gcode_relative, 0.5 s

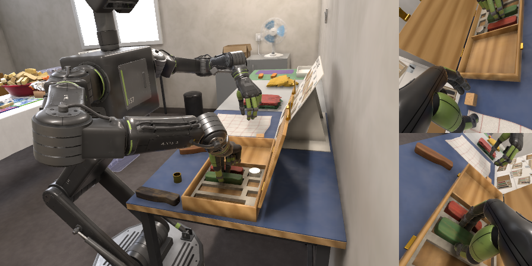R 425 -123 34, 2 9 -100, 0 100 9, 27, tips 15 25 124, 24 67 125, 7 67 126, -10 43 56, -22 42 51. L 428 216 102, 2 1 -100, -64 77 0, 45, tips 15 -17 124, 24 -77 125, 6 -77 125, -10 -40 66, -21 -39 60. Base. Camera 634 -781 446, -35 86 -37, 93 35 -9

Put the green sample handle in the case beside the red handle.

T1 G91 G1 X0.6 Y0.4 Z3.1 A0.0 B0.0 C0.0 S36.1
T1 M100 (thumb) -1.2 -20.3 4.1
T1 M100 (index) 1.2 12.9 1.9
T1 M100 (middle) 0.3 13.1 2.5
T2 G91 G1 X21.9 Y1.4 Z-12.9 A3.6 B-3.8 C-13.1 S50.9
T2 M100 (thumb) -0.1 2.8 0.0
T2 M100 (index) 0.0 -3.0 0.0
T2 M100 (middle) 0.0 -3.0 0.0
